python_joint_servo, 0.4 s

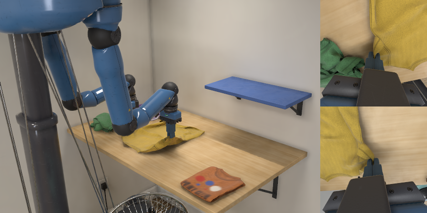R joints -12 4 102 0 -106 7, 451 -135 93, 0 0 -100, 10 -100 0, 5. L joints -4 4 97 0 -102 -27, 462 192 68, 0 0 -100, -51 -86 0, 4. Torso joints 719. Base. Camera -616 -1298 815, 61 71 -34, 75 -66 -4
right.servo_j([-0.211, 0.077, 1.772, 0.005, -1.852, 0.116])
right.gripper.move(0.005)
left.servo_j([-0.061, 0.076, 1.696, 0.001, -1.775, -0.475])
left.gripper.move(0.004)
torso.move(0.719)
base.move(0.000, 0.000, 0.000)

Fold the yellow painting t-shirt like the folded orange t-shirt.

right.servo_j([-0.114, 0.047, 1.769, -0.002, -1.819, -0.185])
right.gripper.move(0.007)
left.servo_j([-0.073, 0.071, 1.673, 0.001, -1.747, -0.472])
left.gripper.move(0.002)
